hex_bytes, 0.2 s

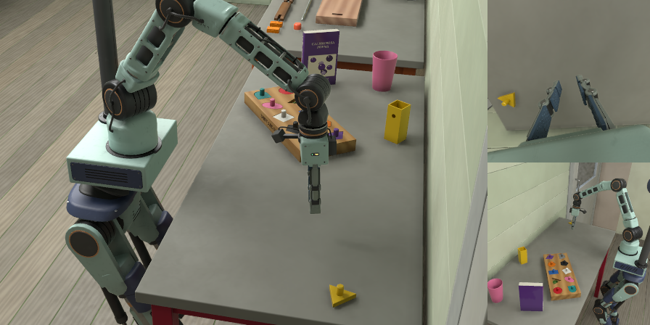R 173 943 1392, 7 100 -1, 1 1 100, 38. Base. Camera 1949, 0 52 86, 100 -1 0

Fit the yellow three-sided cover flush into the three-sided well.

7875528408017F98E3BA6800800800
